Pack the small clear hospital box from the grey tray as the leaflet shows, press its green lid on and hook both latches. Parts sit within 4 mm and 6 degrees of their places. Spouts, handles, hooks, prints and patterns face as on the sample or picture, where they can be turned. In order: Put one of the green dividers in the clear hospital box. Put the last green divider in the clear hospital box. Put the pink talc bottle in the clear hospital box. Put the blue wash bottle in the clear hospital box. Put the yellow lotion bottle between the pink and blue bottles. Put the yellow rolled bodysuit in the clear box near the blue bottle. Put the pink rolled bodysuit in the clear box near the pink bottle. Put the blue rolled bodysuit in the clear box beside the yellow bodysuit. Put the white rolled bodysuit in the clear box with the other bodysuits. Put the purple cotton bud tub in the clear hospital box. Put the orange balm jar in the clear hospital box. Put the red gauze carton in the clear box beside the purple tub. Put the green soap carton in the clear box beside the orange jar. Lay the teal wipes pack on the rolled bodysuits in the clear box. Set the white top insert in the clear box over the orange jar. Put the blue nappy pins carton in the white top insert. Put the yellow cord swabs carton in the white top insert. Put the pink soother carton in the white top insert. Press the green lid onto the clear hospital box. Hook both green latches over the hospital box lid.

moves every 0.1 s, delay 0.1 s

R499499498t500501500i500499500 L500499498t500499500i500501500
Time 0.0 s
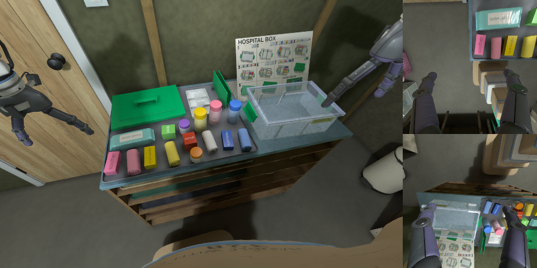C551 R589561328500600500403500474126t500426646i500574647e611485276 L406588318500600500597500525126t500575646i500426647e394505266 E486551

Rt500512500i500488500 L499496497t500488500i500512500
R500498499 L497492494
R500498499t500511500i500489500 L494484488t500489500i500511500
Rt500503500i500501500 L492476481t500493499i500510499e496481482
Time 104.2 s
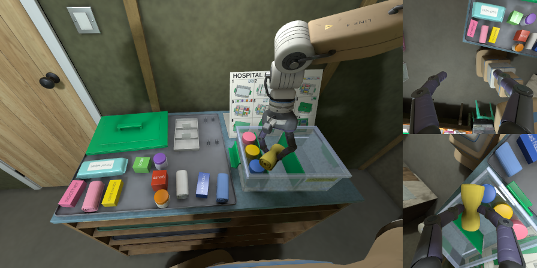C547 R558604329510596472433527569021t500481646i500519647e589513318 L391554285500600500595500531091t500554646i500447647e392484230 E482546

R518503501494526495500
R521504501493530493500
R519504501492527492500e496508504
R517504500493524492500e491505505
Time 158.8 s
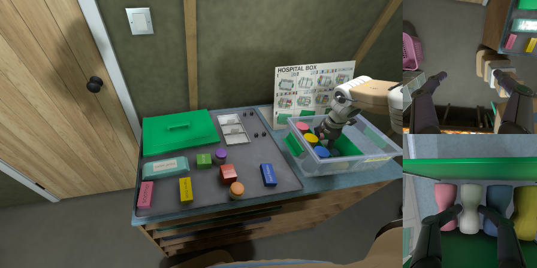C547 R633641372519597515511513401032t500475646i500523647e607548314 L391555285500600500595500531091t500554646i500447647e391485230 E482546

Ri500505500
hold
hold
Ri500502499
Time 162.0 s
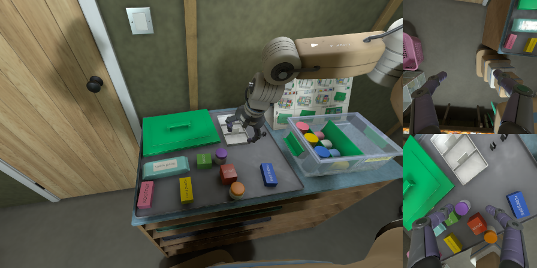C547 R531612355492596526588519457062t500460646i500539647e583527324 L391554285500600500595500531091t500554646i500447647e392484230 E482546

R477523495502493501500
R490525497501497501500
R497520499500499501500
R500513499
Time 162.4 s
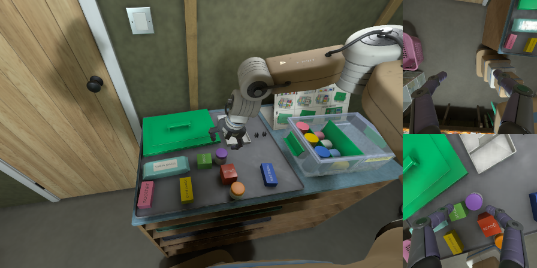C547 R522623353489596526592520465062t500460646i500539647e577534325 L391554285500600500595500531091t500554646i500447647e392484230 E482546

R502507499
R501503499
hold
hold
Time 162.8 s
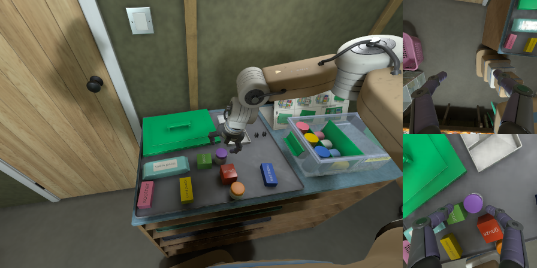C547 R521626354489596526592520466062t500460646i500539647e577535326 L391554285500600500595500531091t500554646i500447647e392484230 E482546

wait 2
R501499499
R502499500
hold
R502499499
hold
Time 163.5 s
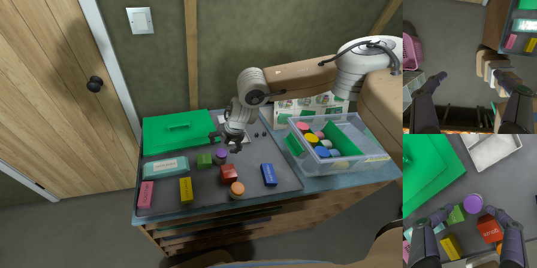C547 R522626354488596526592520466062t500460646i500539647e577535326 L391554285500600500595500531091t500554646i500447647e392484230 E482546

hold
R500504499
R500511499
R501516500
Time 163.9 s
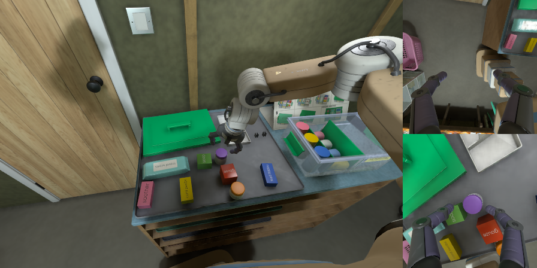C547 R522628354489596526592520466062t500460646i500539647e577537326 L391554285500600500595500531091t500554646i500447647e392484230 E482546

R501518500
R500515499
R500511498
R501507499
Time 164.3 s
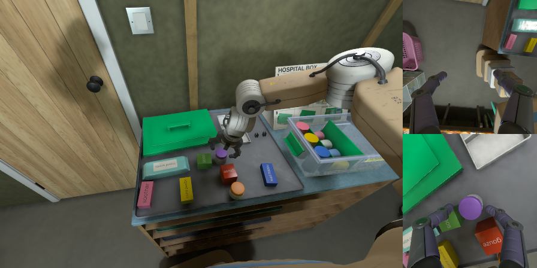C547 R522635354489596526592520466062t500460646i500539647e576541326 L391554285500600500595500531091t500554646i500447647e392484230 E482546

R501504499
hold
hold
Rt500505500i500495500
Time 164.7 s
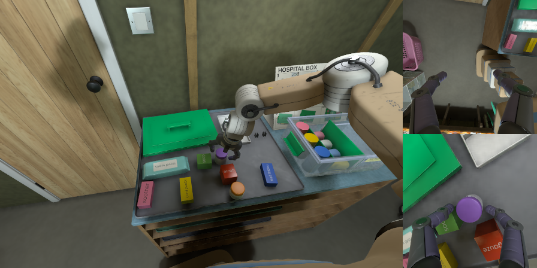C547 R522637354489596526592520466062t500460646i500539647e576542326 L391554285500600500595500531091t500554646i500447647e392484230 E482546

hold
Rt500505500i500495500
Rt500505500i500495500
Rt500505500i500495500
Rt500505500i500495500
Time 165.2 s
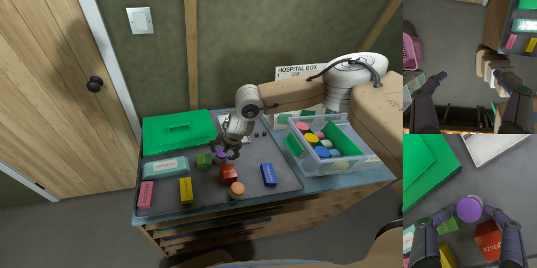C547 R522637354488596526592520466050t500467646i500533647e576542326 L391554285500600500595500531091t500554646i500447647e392484230 E482546

Rt500501500i500499500
Rt500503499i500494498
Rt500507498i500489497
Rt500509498i500486497
Rt500509498
Rt500509498i500486497
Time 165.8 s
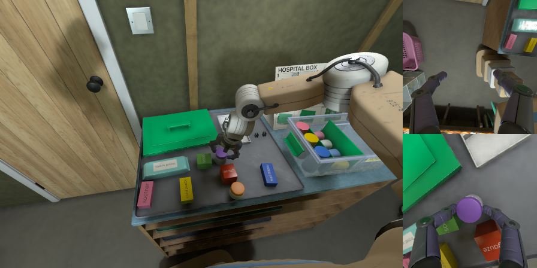C547 R522637354488596526592520466045t500469646i500531646e576542326 L391554285500600500595500531091t500554646i500447647e392484230 E482546

hold
hold
R501493499
R501485499
R500474499
